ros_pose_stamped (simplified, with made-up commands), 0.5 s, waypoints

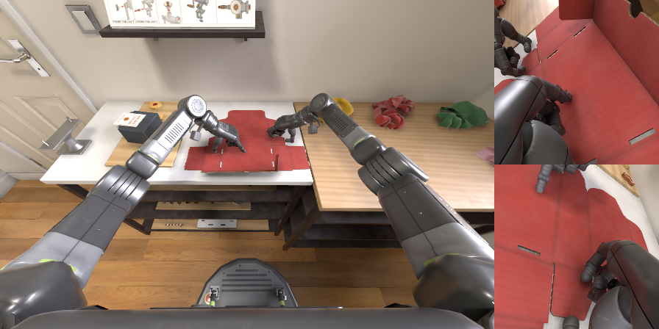R 635 -145 -1, 3 9 -100, 30 95 9, 27, tips 16 18 106, 16 76 107, 6 44 74, -10 40 66, -21 39 60. L 562 69 12, 1 1 -100, -3 100 1, 73, tips 15 12 122, 15 -107 123, 6 -43 74, -10 -40 66, -21 -39 60. Base. Camera 103 0 536, 60 0 -80, -1 -100 0
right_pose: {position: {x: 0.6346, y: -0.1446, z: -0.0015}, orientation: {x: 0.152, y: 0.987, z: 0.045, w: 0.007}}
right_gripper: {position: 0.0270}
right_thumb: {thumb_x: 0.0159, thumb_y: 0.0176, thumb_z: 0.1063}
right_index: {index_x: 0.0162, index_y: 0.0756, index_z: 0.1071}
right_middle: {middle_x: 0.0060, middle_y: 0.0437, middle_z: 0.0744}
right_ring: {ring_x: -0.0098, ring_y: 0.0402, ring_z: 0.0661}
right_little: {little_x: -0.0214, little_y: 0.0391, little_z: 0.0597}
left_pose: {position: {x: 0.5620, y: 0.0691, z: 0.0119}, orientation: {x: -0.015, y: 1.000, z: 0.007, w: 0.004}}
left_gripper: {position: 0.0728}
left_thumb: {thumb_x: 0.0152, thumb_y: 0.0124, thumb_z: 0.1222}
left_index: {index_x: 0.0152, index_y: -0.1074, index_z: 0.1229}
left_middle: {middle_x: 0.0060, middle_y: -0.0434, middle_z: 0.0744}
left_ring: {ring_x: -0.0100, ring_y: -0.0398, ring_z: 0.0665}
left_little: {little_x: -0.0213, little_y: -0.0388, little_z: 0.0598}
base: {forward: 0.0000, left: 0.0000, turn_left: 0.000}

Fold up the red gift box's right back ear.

right_pose: {position: {x: 0.6352, y: -0.1363, z: 0.0127}, orientation: {x: 0.152, y: 0.987, z: 0.045, w: 0.006}}
right_gripper: {position: 0.0267}
right_thumb: {thumb_x: 0.0171, thumb_y: 0.0188, thumb_z: 0.1064}
right_index: {index_x: 0.0163, index_y: 0.0754, index_z: 0.1072}
right_middle: {middle_x: 0.0060, middle_y: 0.0437, middle_z: 0.0746}
right_little: {little_x: -0.0209, little_y: 0.0394, little_z: 0.0597}
left_pose: {position: {x: 0.5592, y: 0.0688, z: -0.0028}, orientation: {x: -0.013, y: 1.000, z: 0.015, w: -0.002}}
left_gripper: {position: 0.0576}
left_thumb: {thumb_x: 0.0132, thumb_y: 0.0078, thumb_z: 0.1227}
left_index: {index_x: 0.0174, index_y: -0.1105, index_z: 0.1218}
left_middle: {middle_x: 0.0062, middle_y: -0.0440, middle_z: 0.0740}
left_ring: {ring_x: -0.0101, ring_y: -0.0395, ring_z: 0.0671}
left_little: {little_x: -0.0209, little_y: -0.0387, little_z: 0.0599}
base: {forward: -0.0001, left: 0.0000, turn_left: 0.000}
